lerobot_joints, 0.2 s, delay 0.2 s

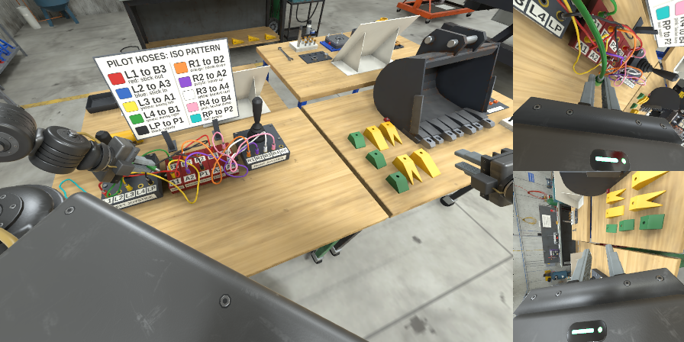R joints 79 65 -88 116 -20 -28 -21, 634 -302 306, 83 35 -44, -20 -56 -81, 27. L joints 80 112 -93 143 -46 -18 4, 314 481 227, 56 -9 -83, 78 -29 55, 13. Torso joints 806. Base. Head 25 53. Camera 117 31 693, 54 26 -80, 42 -91 0
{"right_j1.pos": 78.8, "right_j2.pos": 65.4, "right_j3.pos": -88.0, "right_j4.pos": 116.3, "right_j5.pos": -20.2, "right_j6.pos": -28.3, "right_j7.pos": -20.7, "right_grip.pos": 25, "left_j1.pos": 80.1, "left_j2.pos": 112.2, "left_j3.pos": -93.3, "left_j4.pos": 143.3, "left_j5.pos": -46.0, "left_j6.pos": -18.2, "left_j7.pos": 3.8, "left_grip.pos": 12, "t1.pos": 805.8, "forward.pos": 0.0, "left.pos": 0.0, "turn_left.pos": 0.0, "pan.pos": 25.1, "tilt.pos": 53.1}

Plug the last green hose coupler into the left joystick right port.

{"right_j1.pos": 78.6, "right_j2.pos": 65.4, "right_j3.pos": -88.1, "right_j4.pos": 116.2, "right_j5.pos": -19.8, "right_j6.pos": -28.3, "right_j7.pos": -21.0, "right_grip.pos": 25, "left_j1.pos": 77.4, "left_j2.pos": 112.3, "left_j3.pos": -93.2, "left_j4.pos": 143.7, "left_j5.pos": -44.4, "left_j6.pos": -22.4, "left_j7.pos": -0.2, "left_grip.pos": 0, "t1.pos": 807.8, "forward.pos": 0.0, "left.pos": 0.0, "turn_left.pos": 0.0, "pan.pos": 25.0, "tilt.pos": 53.1}
